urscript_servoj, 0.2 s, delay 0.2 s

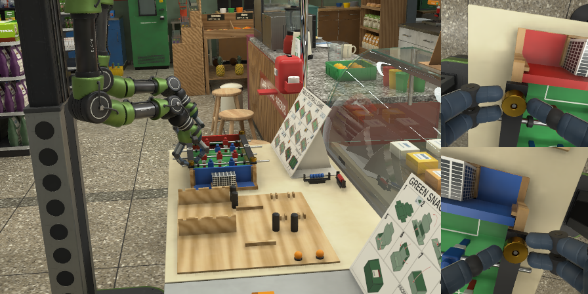R joints -46 -11 94 -23 -50 -143, 357 16 888, -1 -1 -100, -95 -32 1, 24, tips 0 -21 130, 12 20 131, -12 20 130. L joints 37 -17 100 27 -52 135, 356 376 887, -1 -1 -100, 100 4 -1, 24, tips 0 21 129, 12 -20 130, -12 -20 130. Torso joints 822. Base. Camera 340 -1879 1559, 6 95 -31, 100 -8 -4
servoj([-0.7997, -0.1897, 1.6460, -0.3993, -0.8677, -2.4984]) # right
rq_move(206) # right
set_thumb([0.000, -0.021, 0.130]) # right
set_index([0.012, 0.020, 0.131]) # right
set_middle([-0.012, 0.020, 0.130]) # right
servoj([0.6393, -0.3039, 1.7409, 0.4766, -0.9036, 2.3523]) # left
rq_move(206) # left
set_thumb([0.000, 0.021, 0.129]) # left
set_index([0.012, -0.020, 0.130]) # left
set_middle([-0.012, -0.020, 0.130]) # left
set_torso([0.822])
set_base([0.000, 0.000, 0.0000])

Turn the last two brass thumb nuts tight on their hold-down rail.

servoj([-0.7478, -0.2061, 1.6614, -0.1905, -0.7756, -2.8407]) # right
rq_move(226) # right
set_thumb([0.000, -0.016, 0.130]) # right
set_index([0.012, 0.016, 0.130]) # right
set_middle([-0.012, 0.013, 0.130]) # right
servoj([0.5809, -0.3258, 1.7593, 0.2923, -0.7836, 2.6795]) # left
rq_move(222) # left
set_thumb([0.000, 0.016, 0.129]) # left
set_index([0.012, -0.016, 0.131]) # left
set_middle([-0.012, -0.016, 0.131]) # left
set_base([0.000, 0.000, -0.0001])
